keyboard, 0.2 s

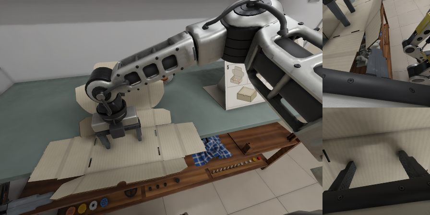R -122 349 228, 0 100 0, 96 0 29, 90. L -280 368 77, 84 36 40, 16 54 -83, 0. Base. Camera 364, 0 67 75, 100 0 0

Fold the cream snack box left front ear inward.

L> d18 f2 w10
